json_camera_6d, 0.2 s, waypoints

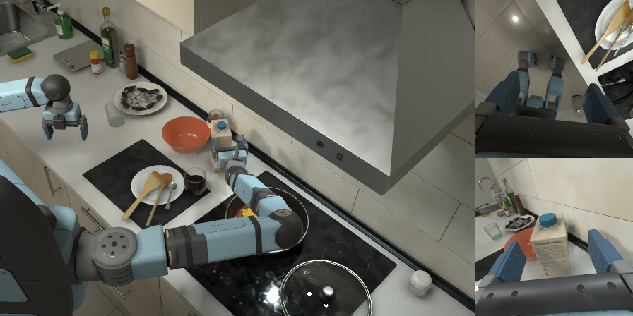R -34 -56 1815, -19 -70 69, 98 -10 17, 94. L -520 -75 1576, -5 71 70, 100 3 4, 94. Camera 2329, 5 -71 -70
{"right": {"position": [-0.034, -0.056, 1.815], "rotation": [0.050, -0.710, -0.703, 0.981, -0.099, 0.170], "gripper": 0.094}, "left": {"position": [-0.520, -0.075, 1.576], "rotation": [-0.006, -0.706, 0.708, 0.999, 0.032, 0.040], "gripper": 0.094}}

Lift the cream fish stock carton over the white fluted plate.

{"right": {"position": [-0.036, -0.058, 1.818], "rotation": [0.051, -0.710, -0.703, 0.981, -0.098, 0.170], "gripper": 0.094}, "left": {"position": [-0.520, -0.075, 1.576], "rotation": [-0.006, -0.706, 0.708, 0.999, 0.032, 0.040], "gripper": 0.094}}
